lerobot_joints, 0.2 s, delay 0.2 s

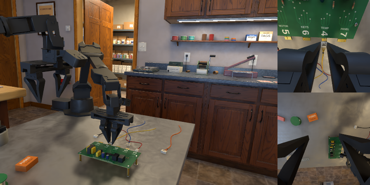R joints 62 34 42 5 103 66, 283 -12 211, -7 4 -100, 6 100 4, 66. L joints 45 36 72 -2 74 131, 419 122 38, 0 6 -100, -100 9 1, 12. Camera 685 -440 339, -29 94 -20, 95 30 4
{"right_j1.pos": 62.2, "right_j2.pos": 34.0, "right_j3.pos": 42.4, "right_j4.pos": 4.9, "right_j5.pos": 103.4, "right_j6.pos": 66.4, "right_grip.pos": 100, "left_j1.pos": 45.0, "left_j2.pos": 36.2, "left_j3.pos": 72.0, "left_j4.pos": -2.4, "left_j5.pos": 74.5, "left_j6.pos": 130.5, "left_grip.pos": 18}

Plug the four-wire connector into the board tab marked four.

{"right_j1.pos": 62.2, "right_j2.pos": 34.0, "right_j3.pos": 42.4, "right_j4.pos": 4.9, "right_j5.pos": 103.4, "right_j6.pos": 66.4, "right_grip.pos": 100, "left_j1.pos": 45.2, "left_j2.pos": 36.6, "left_j3.pos": 71.3, "left_j4.pos": -2.4, "left_j5.pos": 75.1, "left_j6.pos": 130.9, "left_grip.pos": 12}
